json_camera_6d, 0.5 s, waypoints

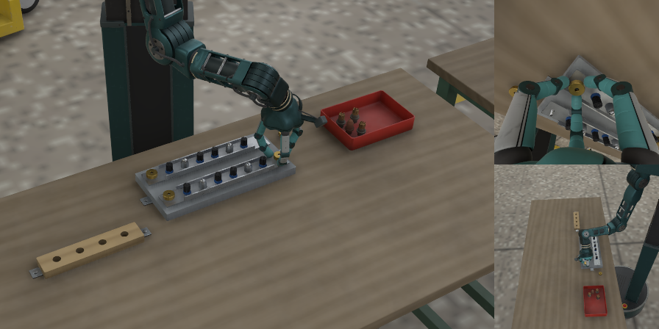R 75 -24 1933, -4 78 62, -77 37 -52, 28, tips 0 -22 152, 19 11 152, -19 11 152. Base. Camera 1229, 4 -78 -63
{"arm": {"position": [0.075, -0.024, 1.933], "rotation": [0.637, 0.500, -0.587, -0.770, 0.374, -0.517], "gripper": 0.028, "thumb": [0.000, -0.022, 0.152], "index": [0.019, 0.011, 0.152], "middle": [-0.019, 0.011, 0.152]}, "base": [0.000, 0.000, 0.000]}

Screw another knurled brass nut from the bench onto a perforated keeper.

{"arm": {"position": [0.075, -0.024, 1.933], "rotation": [0.894, 0.309, -0.325, -0.447, 0.551, -0.705], "gripper": 0.017, "thumb": [0.000, -0.018, 0.152], "index": [0.015, 0.009, 0.152], "middle": [-0.015, 0.009, 0.152]}, "base": [0.000, 0.000, 0.000]}
